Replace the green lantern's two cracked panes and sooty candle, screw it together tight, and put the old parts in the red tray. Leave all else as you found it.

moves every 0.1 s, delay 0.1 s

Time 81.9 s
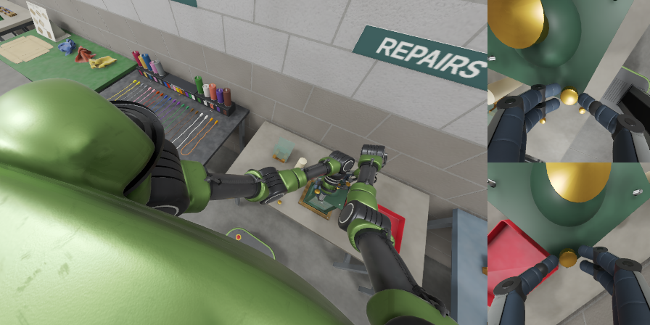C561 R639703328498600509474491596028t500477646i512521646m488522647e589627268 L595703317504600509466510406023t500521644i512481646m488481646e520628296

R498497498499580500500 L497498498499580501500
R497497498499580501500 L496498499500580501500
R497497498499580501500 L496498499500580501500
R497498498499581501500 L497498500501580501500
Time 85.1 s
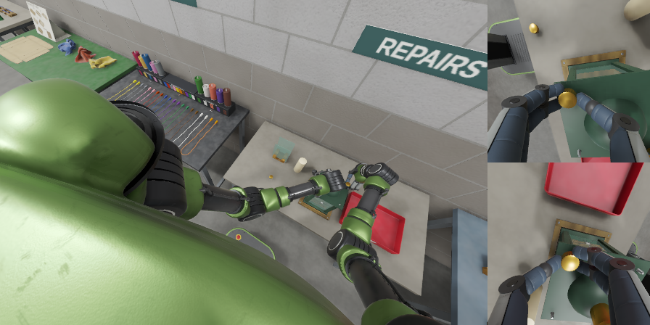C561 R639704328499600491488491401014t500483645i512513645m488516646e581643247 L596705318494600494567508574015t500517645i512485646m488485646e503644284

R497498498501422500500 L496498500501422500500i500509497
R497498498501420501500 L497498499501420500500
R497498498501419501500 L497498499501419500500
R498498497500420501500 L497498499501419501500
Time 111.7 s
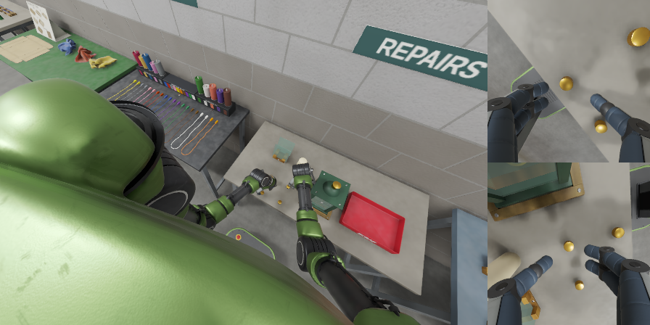C561 R576723339496600495430493429044t500469646i512529646m488530647e557649246 L532736331493600498595507530056t500538645i512465646m488465646e458655270

R516423491499532498500 L514426498500513500500
R517424490499532498500 L514426498500513500500
R522426488500534498500 L514426497500513499500
R528430484500536498500 L514426497499513499500
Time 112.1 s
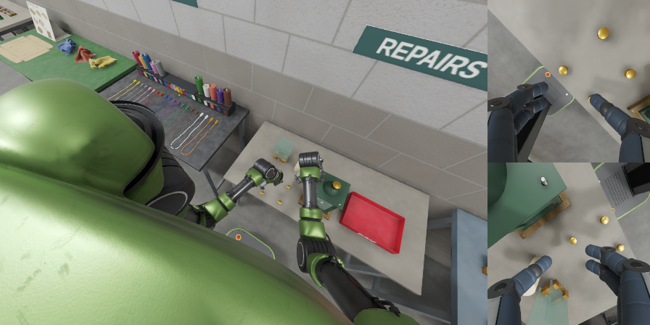C561 R581701336496600496411495455045t500468646i512531646m488531647e557650245 L536714330493600499598507517056t500538645i512464646m488464646e458655269

R539440479500538498500 L517427496499514499500
R549452474500538499500 L522429497499514500500
R559468469499537499500 L533435496500515500500
R565481467499535499500 L544444495500516500500
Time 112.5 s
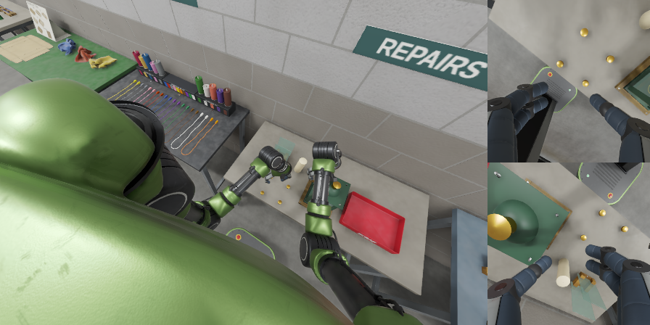C561 R593683331496600498400496492045t500468646i512531646m488531647e560648248 L542692330494600500600506502056t500538645i512464646m488464646e462655273

R569492465499534498500 L556458493500516500500
R569498464499533498500 L565471492500516500500
R569500463500532498500 L570483492500515499500
R569500463500531498500 L573491492500514499500
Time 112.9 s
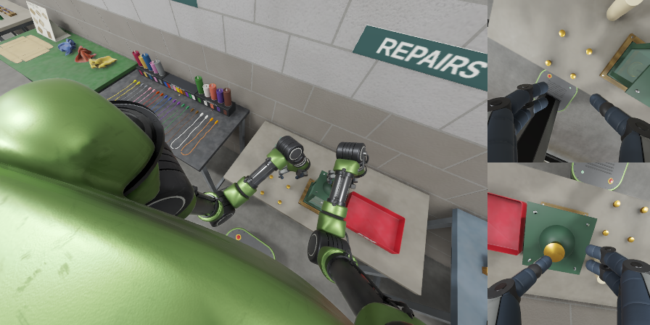C561 R613680321497600499404497527045t500468646i512531646m488531647e566647248 L558679328494600501599506486056t500538645i512464646m488464646e475654282

R568501463500531498500 L573496491499514499500
R568501463499531498500 L574498491499513499500
R568502463499531498500 L574498492500514499500
R568501464500531498500 L574499492500514498500
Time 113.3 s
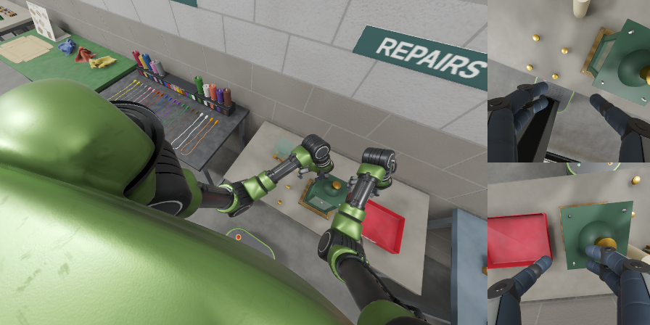C561 R634681310498600500418498557045t500468646i512531646m488531647e574645249 L580678326494600501596506472056t500538645i512464646m488464646e492648290

R564501466500529498500 L573502492500514498500
R557500469500527498500 L572506492500514498500
R545500475500521498500 L566514492500513498500
R532500482500515498500 L558521493500512498500
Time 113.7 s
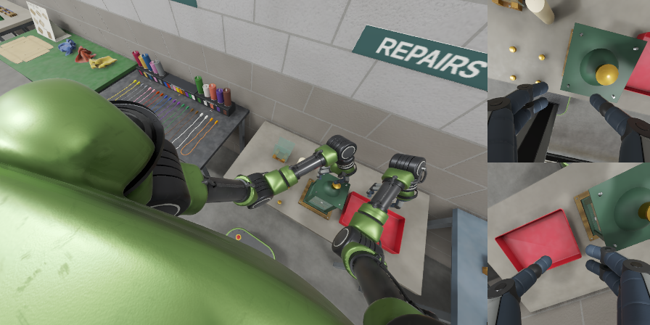C561 R653681300499600500438499579045t500468646i512531646m488531647e585641250 L602679324495600502590505458056t500538645i512464646m488464646e509638294

R518499489500509499500 L542526495500509498500
L527527497500506499500
L513528499
L504527499
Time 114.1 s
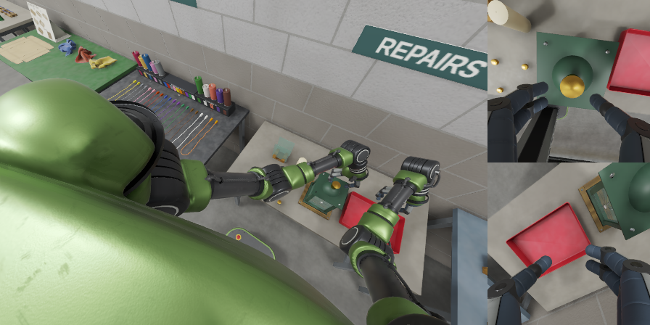C561 R659682297500600500447500585045t500468646i512531646m488531647e589639250 L616687323496600502586505449056t500538645i512464646m488464646e521627297

L500526499
L499523499
L499516500
hold
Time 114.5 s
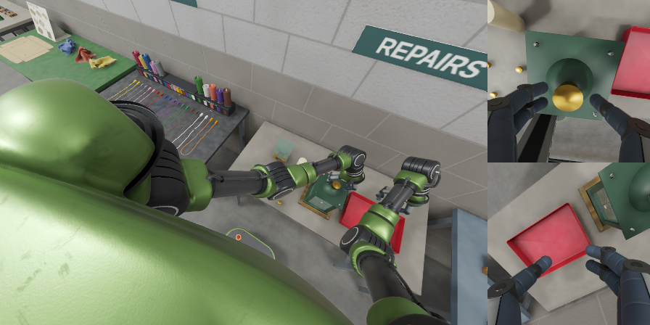C561 R660681297500600500447500585045t500468646i512531646m488531647e590639250 L617695323496600502586504449056t500538645i512464646m488464646e525623298

hold
hold
L497499499
hold
hold
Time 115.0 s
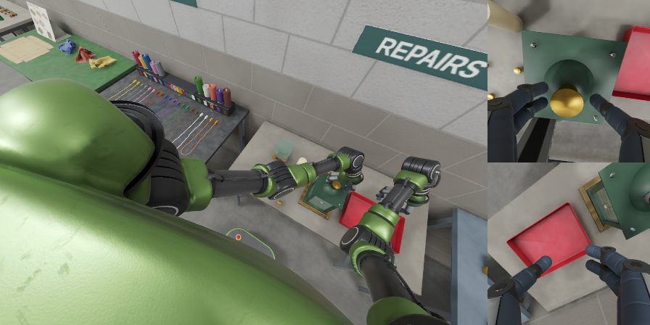C561 R660681297500600500447500585045t500468646i512531646m488531647e590639250 L617697323496600502586504449056t500538645i512464646m488464646e525623298

Lt500496501i500504501m500504501
Lt500488501i500512501m500512501
Lm500512500
Lt500488500i500512500m500513500
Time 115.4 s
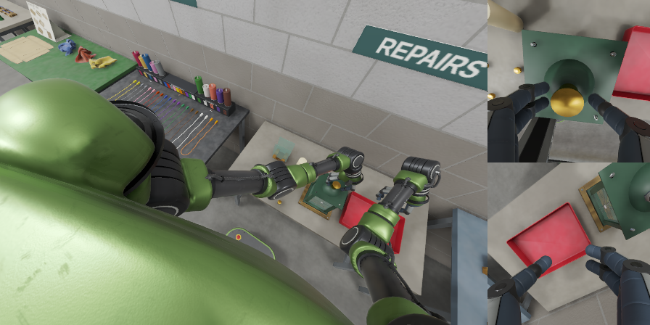C561 R660681297500600500447500585045t500468646i512531646m488531647e590639250 L617697323496600502586504449049t500533646i512468647m488468647e525623298

Lt500490500i500509500m500509500
Lt500492497i500506498m500506498
Lt500497500i500503500m500503500
Lt500493498i500505499m500506499
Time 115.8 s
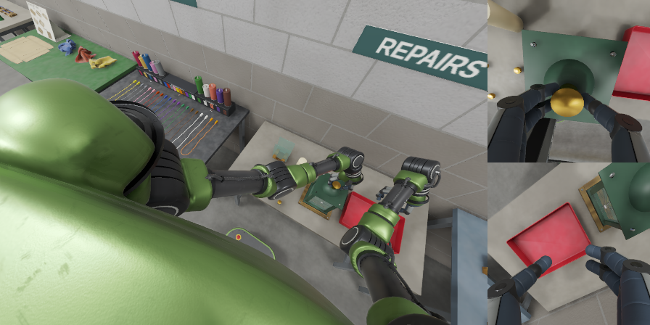C561 R660681297500600500447500585045t500468646i512531646m488531647e590639250 L617697323496600502586504449025t500522645i512480647m488479647e525623298

Lt500483494i500513496m500513496
Lt500474488i500520492m500520492
Lt500474487i500521491m500521491
L498499500500501499500t500475488
L497498500500502499500i500520492
L497493500m500521492
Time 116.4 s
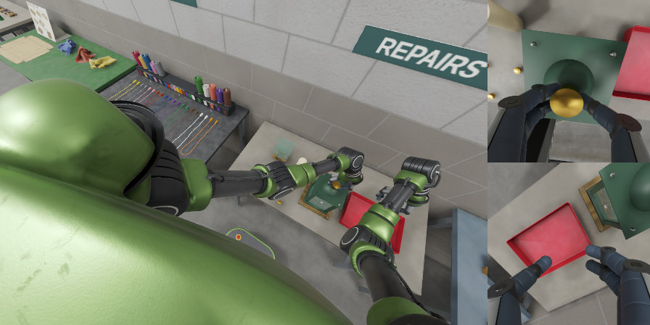C561 R660681297500600500447500585045t500468646i512531646m488531647e590639250 L617697323496600502586504448021t500519645i512481646m488481646e525623298

L497486500
L497476500
L494467501
L479466506
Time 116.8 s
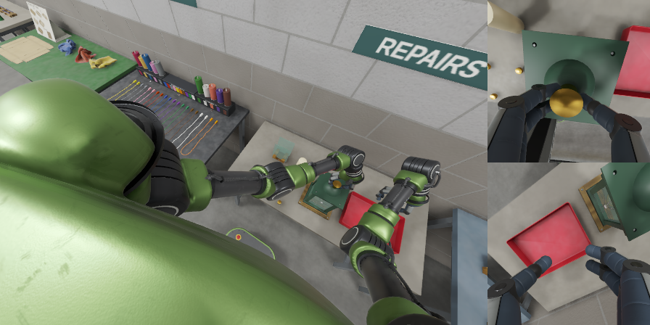C561 R660682297500600500447500585045t500468646i512531646m488531647e590639250 L617693323497600502585504447021t500519645i512481646m488481647e524624298

R498499499 L460470511
L442480517
L432487520
L427494522
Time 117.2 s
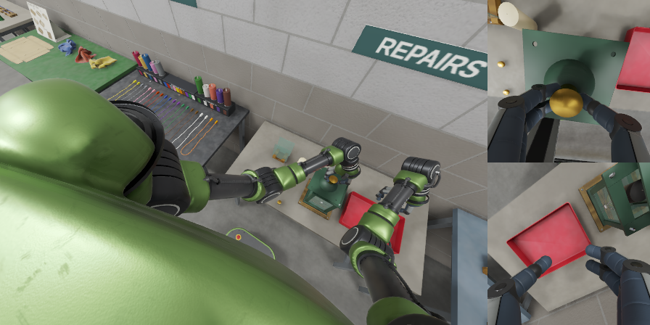C561 R660682297500600500447500585045t500468646i512531646m488531647e590639250 L603685327498600502585503447021t500519645i512481646m488480647e512635297

L426498523
L426502523
L427505523
L428509524
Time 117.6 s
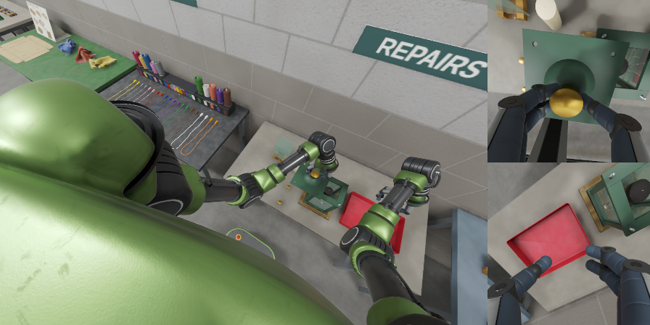C561 R660682296500600500447500585045t500468646i512531646m488531647e590639250 L582685334498600502585503447021t500519644i512481646m488480647e497644295

L429513525
L430517526
L431521526
L432525527
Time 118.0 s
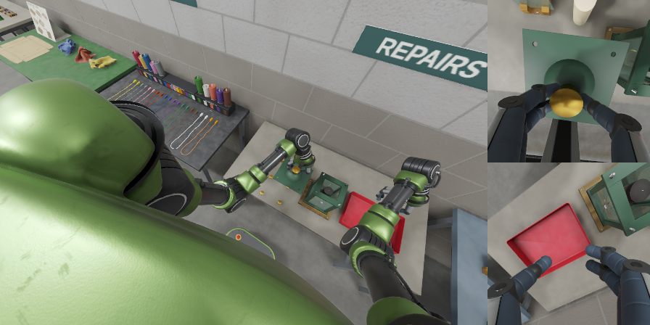C561 R660682296500600500447500585045t500468646i512531646m488531647e590639250 L564689341498600502585503447021t500519644i512481646m488480647e487649294

L434528527
L436530527
L437531527
L437532527
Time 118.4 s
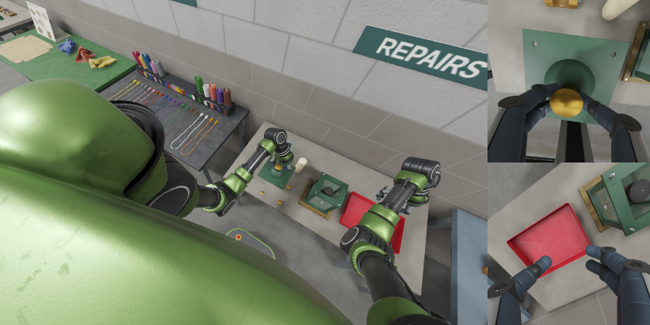C561 R660682296500600500447500585045t500468646i512531646m488531647e590639250 L544698349497600502585503447021t500519644i512481646m488480647e477652291

L437532527
L437533527
L438533527t500476489m500522491
L439537526
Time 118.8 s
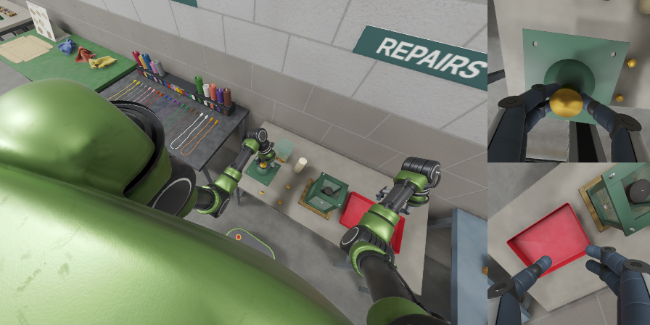C561 R660681297500600500447500585045t500468646i512531646m488531647e590639250 L525708358498600502585503447021t500519644i512481646m488480647e470653290

L443541524
L453549519
L465555514
L479556508501499501500
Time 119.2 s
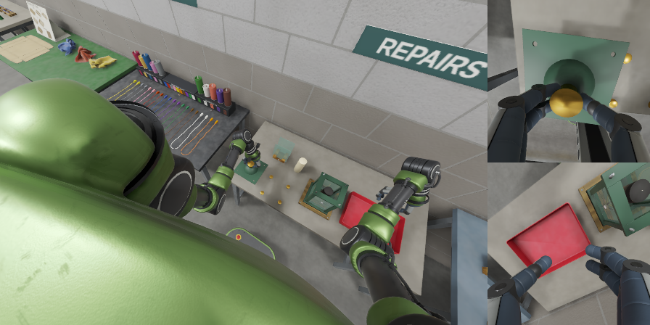C561 R660681297500600500447500585045t500468646i512531646m488531647e591639250 L509721365497600501585503447021t500519645i512481646m488480647e467653292

L489551504
L496539501
L498528499
L499518499
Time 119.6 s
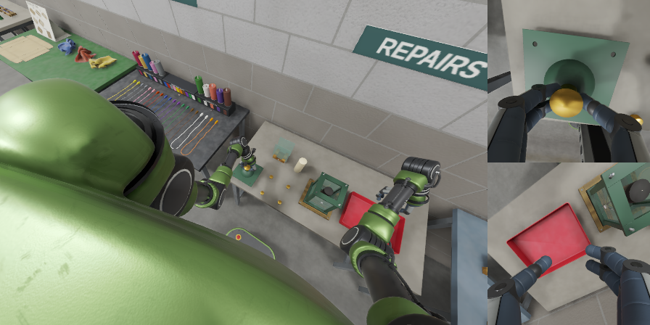C561 R660681296500600500447500585045t500468646i512531646m488531647e591638250 L505737366497600502585504448021t500519645i512481646m488481647e467652296

L499513498
L499508498
hold
hold
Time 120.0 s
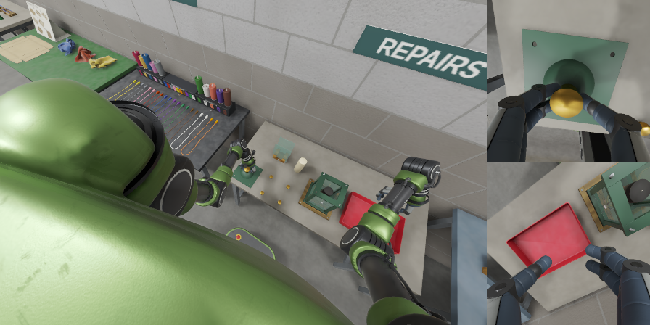C561 R660681296500600500447500585045t500468646i512531646m488531647e591639250 L505741366496600502585504448021t500519645i512481646m488481646e468651298

L500500499
hold
hold
L499499499
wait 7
Lt500478490m500521491
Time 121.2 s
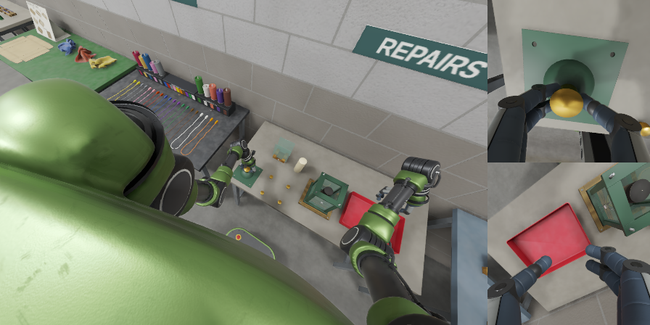C561 R660681297500600500447500585045t500468646i512531646m488531647e591638250 L505741366496600502585504448022t500520645i512481646m488480646e468651298

Lt500489496i500510497m500511496
Lt500501500i500500501m500500501
Lt500501500i500498500m500498500
Lt500502500i500497500m500497500
Lt500503500i500496500m500496500
Lt500509500i500491500m500491500
Lt500510501i500491500m500491500
hold
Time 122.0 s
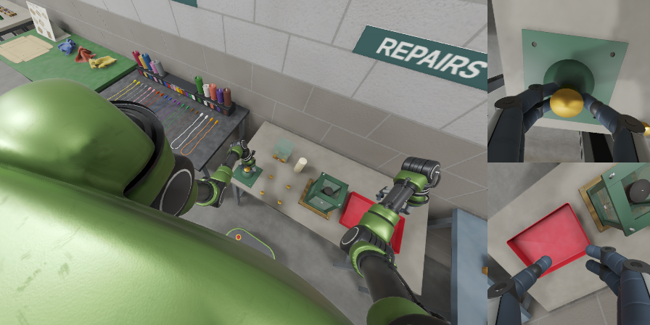C561 R660682297500600500447500585045t500468646i512531646m488531647e591638250 L505741366496600502585504448032t500525645i512476647m488475647e468651298

Lm500497500
Lt500501500
R497500500503504496500 L500489499
R494501501508509491500 L500474499
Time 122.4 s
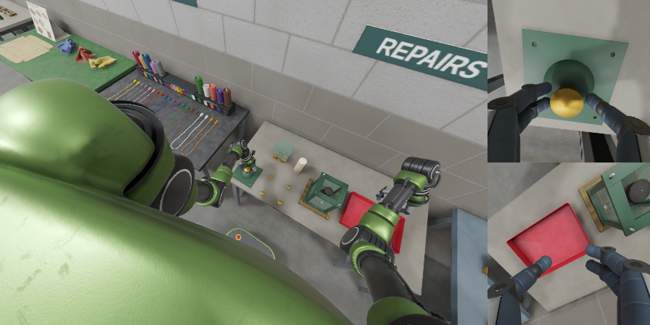C561 R660681297500600500447500585045t500468646i512531646m488531647e591638250 L505741366496600502585504448046t500532646i512469647m488469647e468651298

R490502503515516485500 L504455497
R487503504521522481500 L510442495
R485504506525527480500 L516433492
R484505507528530483500 L521430489
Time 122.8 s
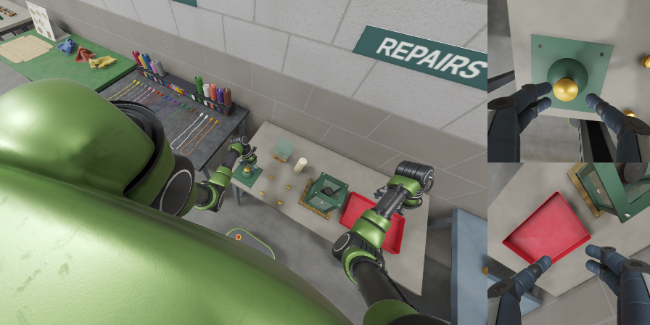C561 R658682298516598514461493592045t500468646i512531646m488531647e585643246 L507728366497600503585504448046t500532646i512469647m488469647e467652294

R483506509529533488500 L525430488
R482507510529534494500 L529432487
R482508511529535500500 L535437484499500500500
R481508511530535504500 L543443481
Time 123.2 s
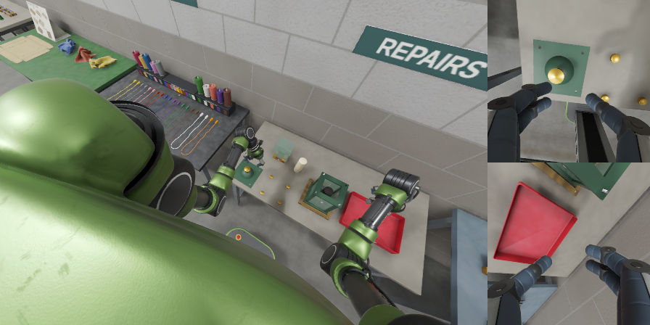C561 R654684302536587533491468594045t500468646i512531646m488531647e576649238 L515708363496600503585504448046t500532646i512469647m488469647e468653291

R481507512529535508500 L551454477
R481507512527535512500 L559466474
R481506512525535516500 L563478472
R482507512524535519500 L567487471500500499500
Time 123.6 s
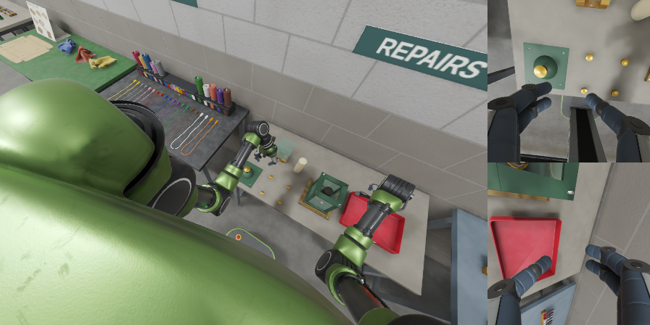C561 R648686306544579543527443578045t500468646i512531646m488531647e572651233 L530694356496600502585504448046t500532646i512469647m488469647e472653292

R483507512522535522500 L568494470
R484507512520536523500 L569497470
R485506511517536525500 L569499470
R485506511514536526500 L569499470
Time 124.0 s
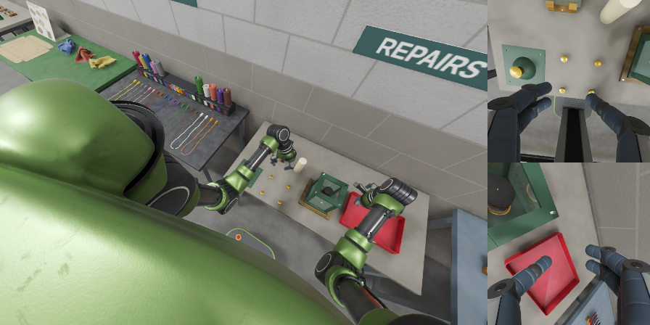C561 R643689310543578545564439547045t500468646i512531646m488531647e572651232 L551692348496600502585504448046t500532646i512469647m488469647e479651293

R486506510510536527500 L569499469
R487506510506536528500 L569499469
R487508511502536528500 L569500470
R485512513497536529500 L568503470
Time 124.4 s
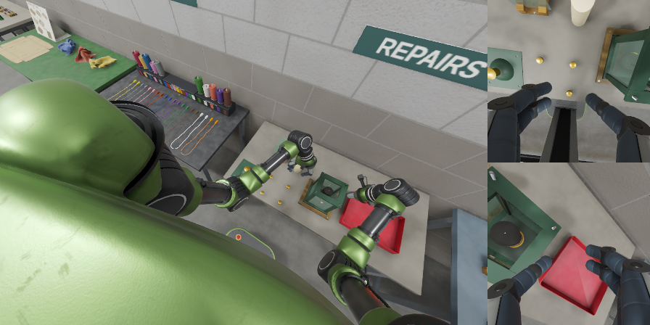C561 R639691313536585538590457511045t500468646i512531646m488531647e574651233 L572692339496600502585504448046t500532646i512469647m488469647e489648295

R485514513492535528500 L566509471
R487515512486534528500 L563516472499500498500
R490515509483532526500 L553523476
R493515507482532523500 L541527481
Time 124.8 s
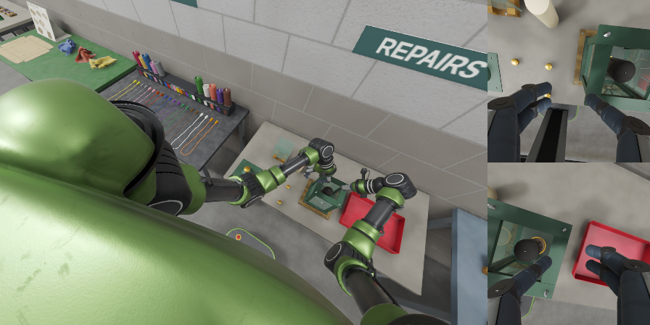C561 R635696317520596520596484479046t500468646i512531646m488531647e579648239 L592695331497600502585504448046t500532646i512469647m488469647e502642296

R494515505484529518500 L526528487500500499500
R495515504489524512500 L514528493
R495517502493517506500 L505526496
R496520501 L500525499
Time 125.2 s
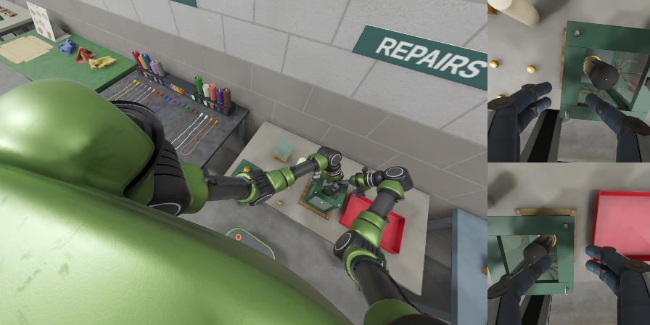C561 R633701318504600500588496453046t500468646i512531646m488531647e585642247 L601704327497600501585503448046t500532646i512469647m488469647e510636297

R497522500 L499519499
R498522500
R499517500
hold
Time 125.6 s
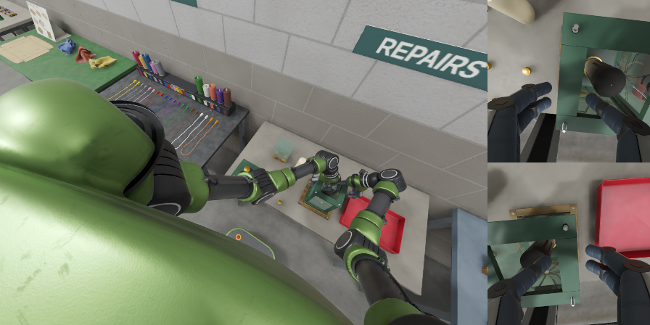C561 R633708318503600498585497448046t500468646i512531646m488531647e586641248 L602710327498600501585503448046t500532646i512469647m488469647e512635297

R499504499 L498500500
hold
hold
hold
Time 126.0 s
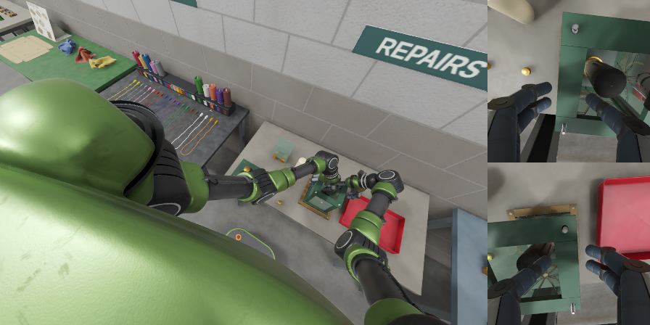C561 R633710318503600498585496448046t500468646i512531646m488531647e586641248 L602710327498600502585503448046t500532646i512469647m488469647e512635297

Rt500501500m500499500 Lt500499500i500501500m500501500
Rt500509500i500491500m500491500 Lt500490500i500510500m500510500
Rt500512500i500488500m500488500 Lt500488500i500512500m500513500
Rt500512500i500488500m500488500 Lt500488500i500513500m500513500
Rt500508500 Lt500498499i500502499m500502499
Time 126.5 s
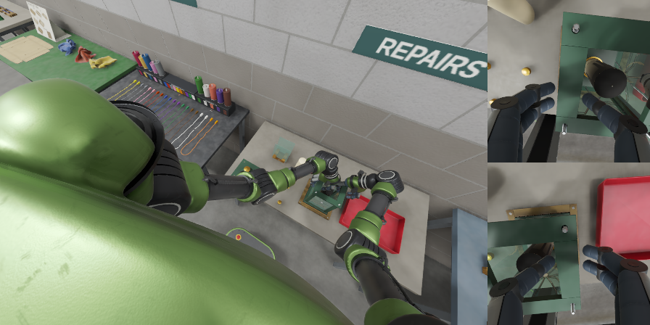C561 R633710318503600498585496448033t500475646i512525647m488524647e586641248 L602710327498600501585503448032t500525646i512476647m488476647e512635297

Rt500509496i500495498m500494497 Lt500486494i500509496m500510496
Rt500524488i500484493m500483492 Lt500472486i500521491m500521491
Rt500536478i500473487m500472486 Lt500461476i500530486m500531485
Rt500536478i500473487m500472486 Lt500463478
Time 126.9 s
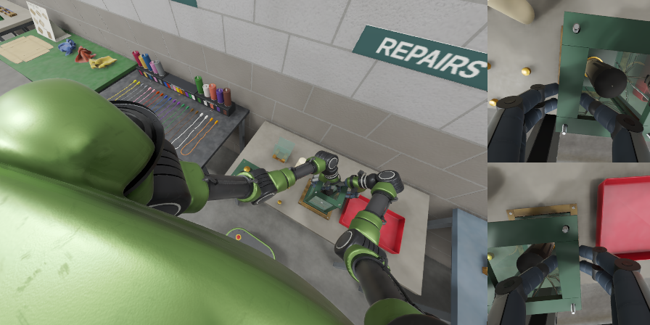C561 R632710318503600498585496448024t500479645i512520646m488520646e586641248 L602710327498600501585503448024t500521645i512480646m488480646e512635297

Rt500537478i500470486m500470486
R499499500500501500500 L497498501500501500500
R499495500 L497494501
R499488500 L497487501
R499480500 L497480501
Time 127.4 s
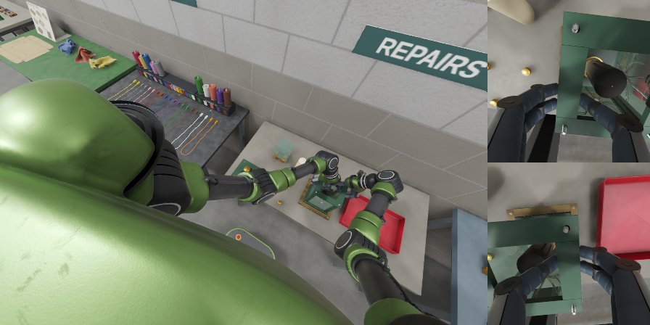C561 R632710318503600498585496447022t500480644i512520646m488519646e586641248 L602710327497600502585503447022t500520644i512480646m488480646e512635297

R499475499 L497475501
R492470501 L490470503
R481466505 L478466506
R463471510 L461471511
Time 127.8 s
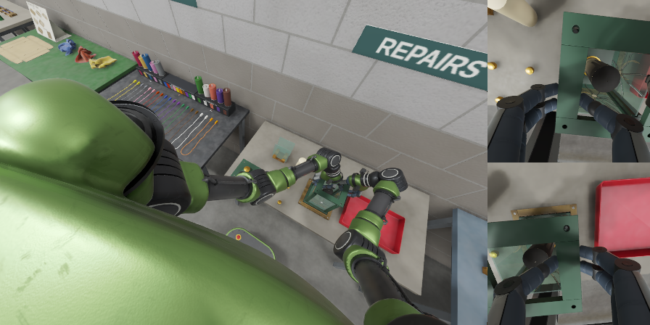C561 R632704318503600498585497447022t500480644i512520646m488519646e585642247 L601704327497600502585503447022t500520644i512481646m488480646e510636297

R446481515 L443481516
R433491518 L430491519
R425497520 L423498521
R423500521 L421500522
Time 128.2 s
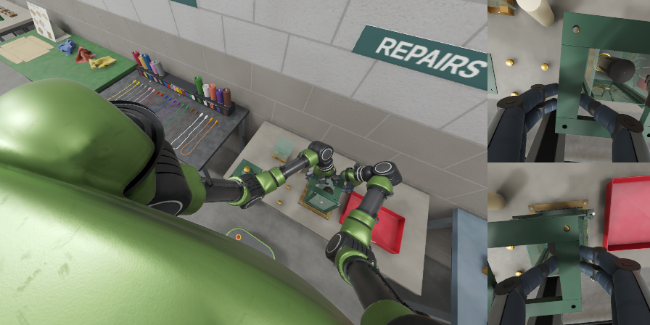C561 R619697322503600498585496447022t500480644i512520646m488519646e578645246 L588697331498600502585503447022t500520644i512481646m488480646e499643295

R423501521 L421502522
R425507521 L422507521
R426514519 L424514520
R433528515 L431527515
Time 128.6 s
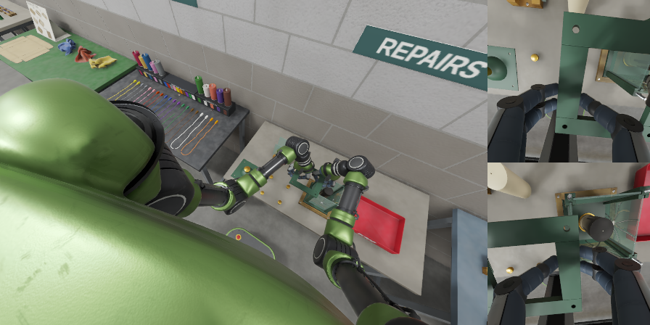C561 R597698329503600498585496447022t500480644i512520646m488519646e570648244 L566698338498600502585503447022t500520644i512481646m488480646e485650292

R444543510 L442543510
R456558504 L454557505
R466567501 L464567501
R472573498 L470572499
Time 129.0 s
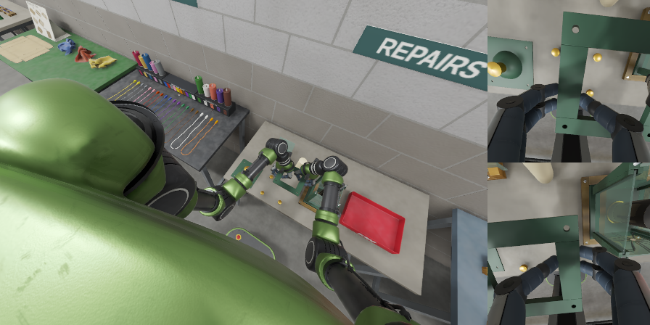C561 R579708333503600497585496447022t500480644i512520646m488519646e564649243 L548709342498600501585503447022t500520644i512481646m488480646e475653287

R475575497 L473574498
R477571496 L475571498
R480564496 L477564497
R484551497 L482551498
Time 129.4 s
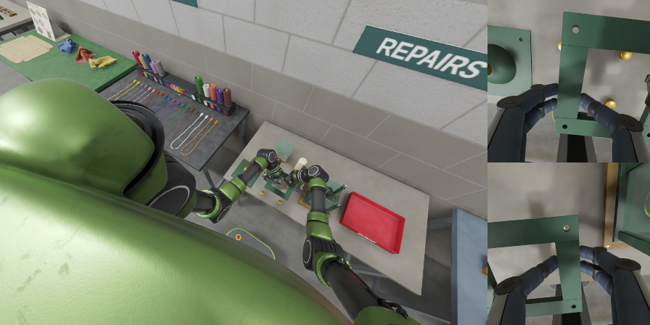C561 R570731333503600497585496447022t500480644i512520646m488519646e562649245 L539730342497600501585503447022t500520644i512481646m488480646e472654286

R489538497 L487538498
R494526498 L492526499
R498519498 L495519499
R500512498t500536480 L497512499
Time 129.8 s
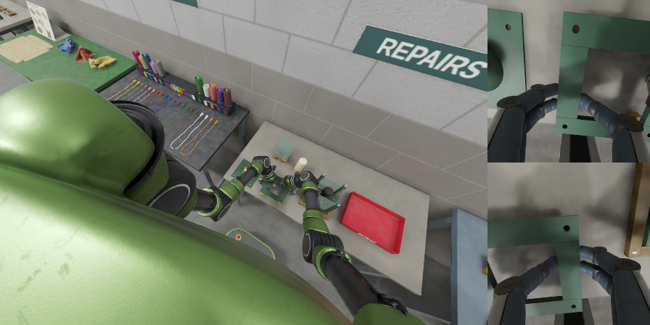C561 R566744332503600497585496447022t500480644i512520646m488519646e562647250 L535744341497600501585503447022t500520644i512481646m488480646e473653287

hold
hold
hold
hold
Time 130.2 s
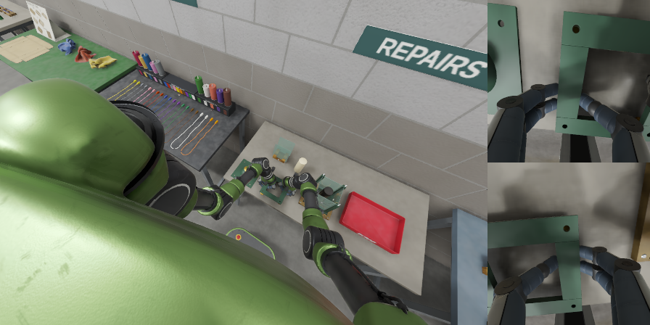C561 R565748332503600498585496447022t500480644i512520646m488519646e562646252 L535748341497600501585503447022t500520644i512481646m488480646e473653288

R500499499 L500499499
hold
R500499499
hold
Lt500465480i500530486
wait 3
Rt500532482i500472487m500472487 Lt500468483i500527488m500528488
Rt500516494i500487496m500487496 Lt500484494i500513496m500513496
Rt500499500i500500501m500500501 Lt500501500i500500501m500500501
Rt500498500i500502500m500502500 Lt500502500i500498500m500498500
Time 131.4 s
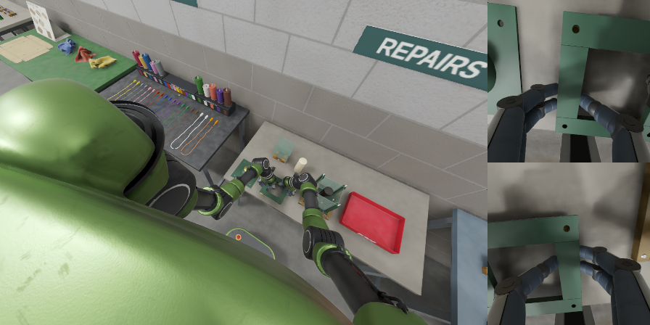C561 R566748333503600498585496447023t500480644i512520646m488520646e562646252 L535748341497600502585503447023t500520644i512480646m488480646e473653288

Rt500498500i500503500m500503500 Lt500502500i500497500m500497500
Rt500497499i500504499m500503499 Lt500503499i500497499m500497499
Rt500492500i500508500m500509500 Lt500508500i500492500m500492500
Rt500491501 Lt500509501
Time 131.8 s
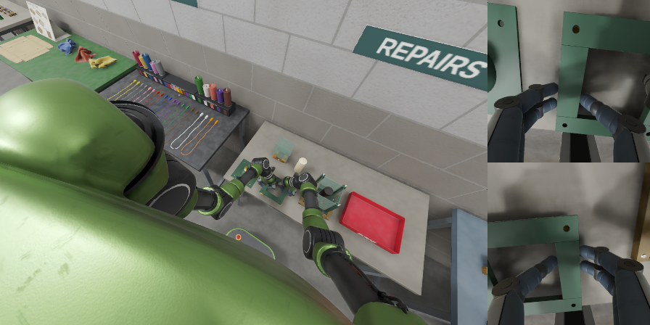C561 R566748333503600498585496447029t500477644i512523646m488523646e562646252 L535748341497600501585503447029t500523644i512477646m488477646e473653288

Rt500494501 Lt500506501m500494500
Rt500497501i500503500 Lt500503501i500497500m500497500
hold
R500491499 L498489500
